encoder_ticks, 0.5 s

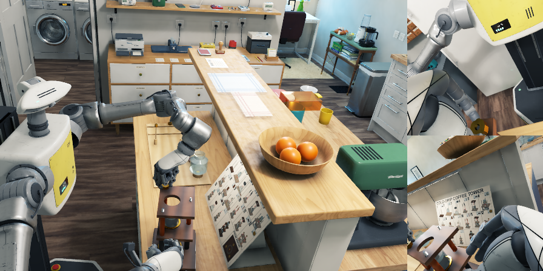R joints 20 69 3 88 -53 77 -169, 524 -360 1090, -29 82 -50, 94 33 0, 19, tips 16 33 134, 25 69 135, 6 68 135, -11 69 131. L joints 96 33 -60 91 136 -89 -66, 506 -60 1075, 0 -1 -100, 86 50 -1, 10, tips 16 -33 134, 16 -68 135, 7 -48 68, -11 -46 60. Torso joints 641. Base. Camera 591 -1080 1888, 3 86 -50, 100 1 8
2276,2835,2084,3052,1450,2929,127,19,16,33,134,25,69,135,6,68,135,-11,69,131,3144,2429,1362,3086,3591,1033,1299,10,16,-33,134,16,-68,135,7,-48,68,-11,-46,60,641,0,0,2048

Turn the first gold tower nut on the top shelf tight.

2276,2835,2084,3053,1450,2929,128,19,16,33,134,25,68,136,6,68,135,-11,69,131,3167,2539,1300,3236,3516,1281,1614,12,16,-32,134,17,-71,135,7,-48,68,-11,-46,60,640,0,0,2048
